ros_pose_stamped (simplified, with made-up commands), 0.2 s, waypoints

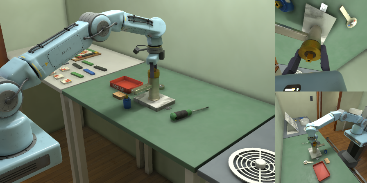R 761 55 149, -1 0 -100, 83 56 0, 51. Base. Camera -192 -950 680, 59 70 -42, 75 -66 -4
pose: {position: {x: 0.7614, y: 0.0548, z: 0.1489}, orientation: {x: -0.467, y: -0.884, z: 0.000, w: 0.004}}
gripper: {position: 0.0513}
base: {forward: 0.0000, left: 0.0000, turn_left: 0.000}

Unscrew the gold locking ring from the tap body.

pose: {position: {x: 0.7520, y: 0.0634, z: 0.1499}, orientation: {x: -0.230, y: -0.973, z: -0.003, w: -0.001}}
gripper: {position: 0.0419}
base: {forward: 0.0000, left: 0.0001, turn_left: 0.000}
